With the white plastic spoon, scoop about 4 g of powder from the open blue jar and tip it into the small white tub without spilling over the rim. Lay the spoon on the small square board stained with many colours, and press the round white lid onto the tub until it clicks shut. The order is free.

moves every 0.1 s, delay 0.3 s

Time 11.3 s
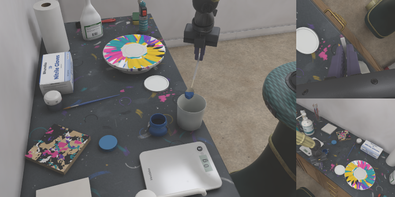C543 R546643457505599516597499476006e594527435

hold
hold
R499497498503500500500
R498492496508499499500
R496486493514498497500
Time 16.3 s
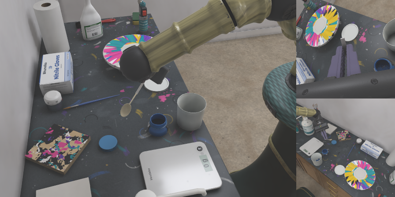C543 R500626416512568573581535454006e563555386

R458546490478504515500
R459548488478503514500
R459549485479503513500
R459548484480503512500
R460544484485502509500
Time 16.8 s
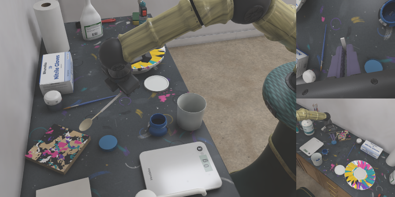C543 R477649411496592538568531433006e550565398

R464538486490502507500
R472530488494501504500
R481523491497500502500
R488517495
R492514496
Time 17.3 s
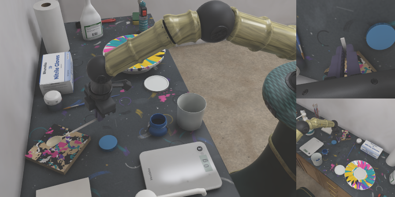C543 R455672403481598511560521422006e539586405

R495509497
R497506498
hold
R500501500
hold
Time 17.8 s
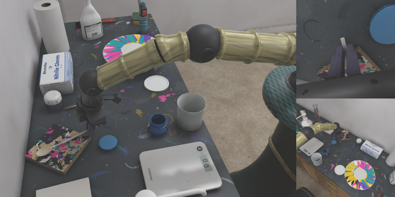C543 R451679401480597510560520422006e536596405

hold
R500500500500500500511
hold
hold
hold
R502496501
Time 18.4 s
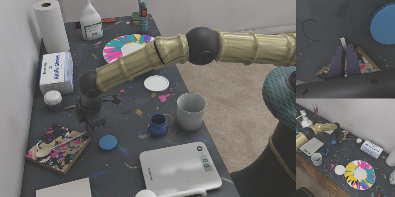C543 R450679401480597510560520422017e535597405

R504489504500499500500
R509481511500496499510
R516474519500491498500
R522472526500485498516
R527475531500480497500
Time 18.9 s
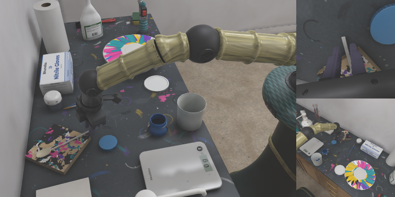C543 R451676402480598510561520423019e537591406

R530481533501478495517
R531486535501477495500
R533489537501476495517
R534491539500476495500
R535495540500476495516
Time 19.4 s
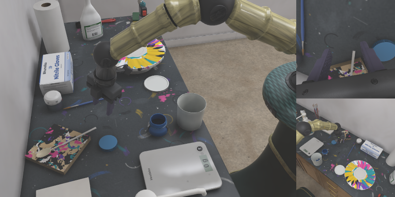C543 R466664420484599505586516451060e545568421

R535498541501476495500
R535500540501476495514
R535501540501476495500
R534505539500476495500
R532508537500477495500
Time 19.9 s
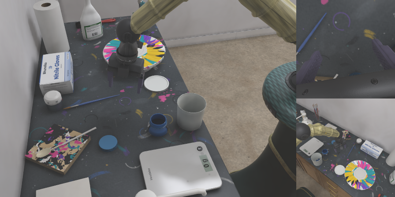C543 R482661440490600501599510490104e554557441

R531512535501480495500
R529516533501483496500
R525521528500488498500
R519523523500493499500
R513520516
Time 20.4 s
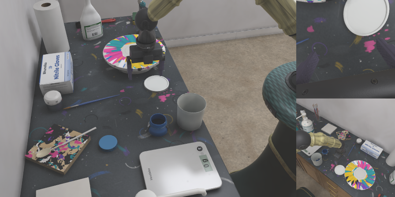C543 R500665460499600500595501531108e561556457

R507515508
R503508503
hold
R500500500500500500500
R500500500
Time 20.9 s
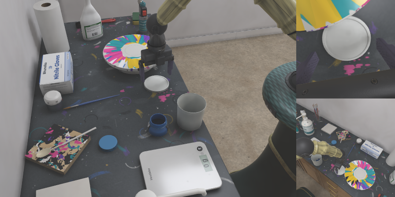C543 R507676469500600499592500540108e561560463

hold
R500501500
R500503500
R500506500
R500510500
R500512500
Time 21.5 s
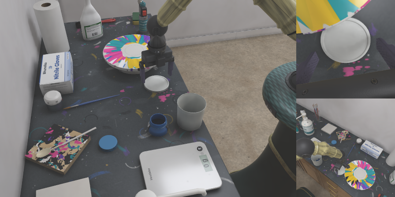C543 R507677469500600499592500540108e561561463

R500511500
R500510500
R500509500
R500507501
R500504500
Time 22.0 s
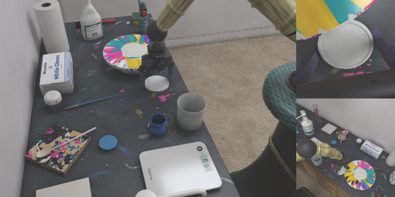C543 R507682469500600499592500540108e558564464

R500502500
hold
hold
hold
R500500500500500500460
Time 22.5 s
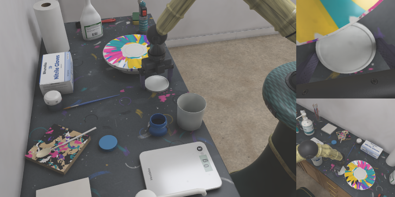C543 R507685469500600500592500540108e557566464

R500500500500500500460
R500500500500500500490
R500499500500500500490
R501498499500500500490
R503495497
R506489494
R509482490
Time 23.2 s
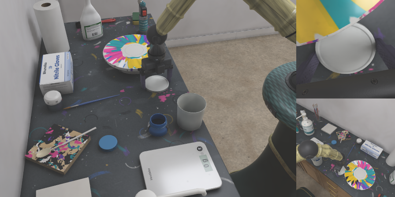C543 R507685469500600500592500540103e558565464

R511474487
R512468485e516473485
R512464482e518471483
R513463478e520470482
R515466472
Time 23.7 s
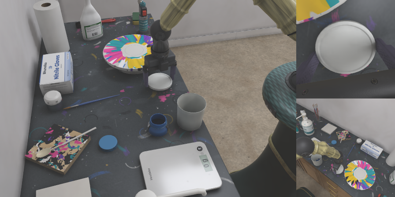C543 R511675465500600500592500540103e563555459

R518471465
R521477460
R522482458
R522487456
R523491455
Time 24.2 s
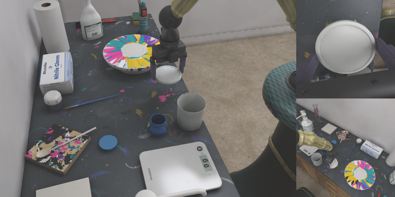C543 R521657447500600500592500540103e574540447

R522495456
R521499459
R517502467
R512503478
R507502488
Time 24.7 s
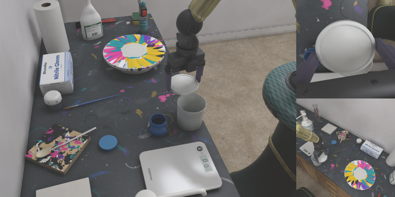C543 R532652426500600500592500540103e581532434

hold
R500500499
hold
R500500500
R501502500
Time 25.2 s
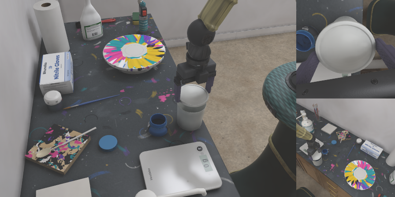C543 R537653418500600500592500540103e582532431

R501505500
R500508500
R499511500
R500512500
R500511499
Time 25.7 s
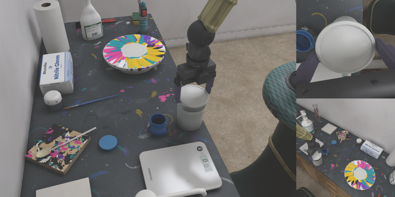C543 R537655418500600500592500540103e580533431

R500508500
R500506500
R500505500
R500503500
R500501500
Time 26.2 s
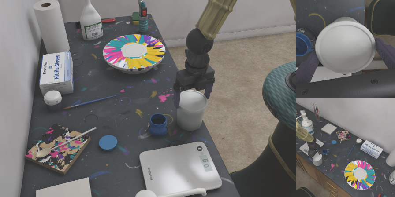C543 R537661418500600500592500540103e576535430

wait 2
R500503500
R500506500
R500507500
R500509500
hold
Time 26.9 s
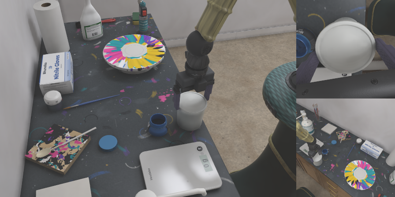C543 R537662418500600500592500540103e575536430

hold
R500504501
R500501501500500500510
R500500500
R500500500
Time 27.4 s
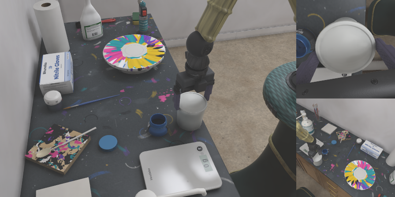C543 R537662418500600500592500540103e575536430

hold
R500499500
R500497500
R500494500
R500487500
R501479500
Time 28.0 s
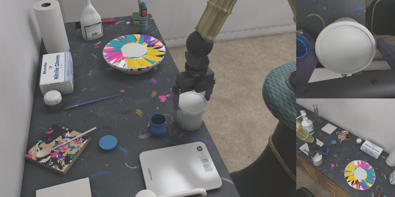C543 R537661418500600500592500540110e576536430

R501469500
R500461499
R500458500
R500461500
R500471500
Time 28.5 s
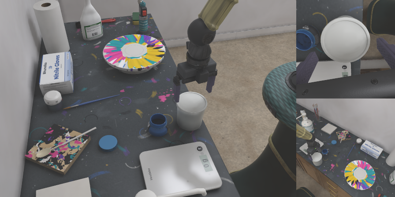C543 R537648417500600500592500540110e586529431

R500481500
R500491500
hold
hold
hold
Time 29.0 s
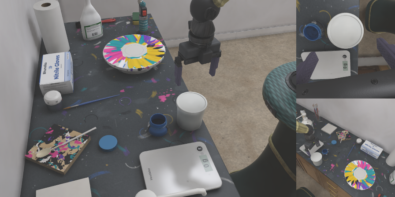C543 R537634417500600500592500540110e596525429

hold
hold
hold
hold
hold
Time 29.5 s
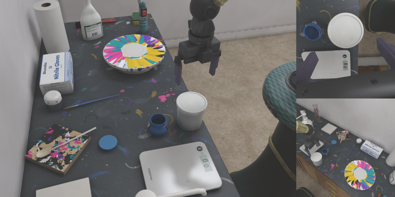C543 R537634417500600500592500540110e596525429

hold
hold
hold
hold
hold
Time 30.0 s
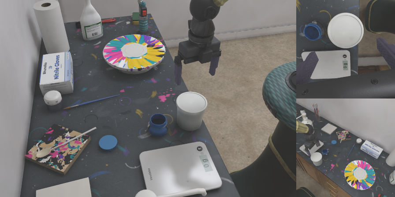C543 R537634417500600500592500540110e596525429

done
